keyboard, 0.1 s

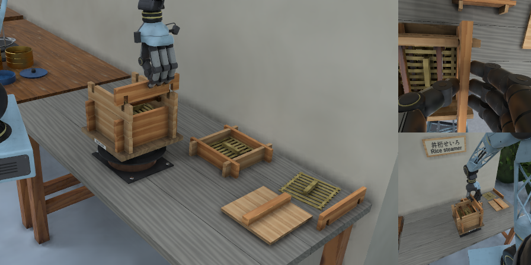R -103 514 1331, 8 99 -8, 66 -11 -74, 9, tips 0 -18 176, 30 14 178, 0 14 178, -30 14 178. Base. Camera 847, 3 46 89, 100 -6 0

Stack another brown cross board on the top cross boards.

> f6 w1 x9
